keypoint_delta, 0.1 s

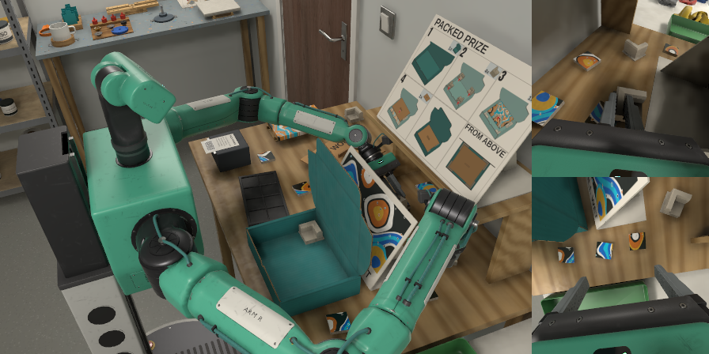R 275 846 730, -6 98 21, 95 -1 32, 110. L 307 967 1113, 46 53 -71, -84 0 -54, 15. Base. Camera 1020, -5 62 79, 100 7 0

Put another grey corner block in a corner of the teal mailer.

R500500500 L477496529504502506481502489 B500500500
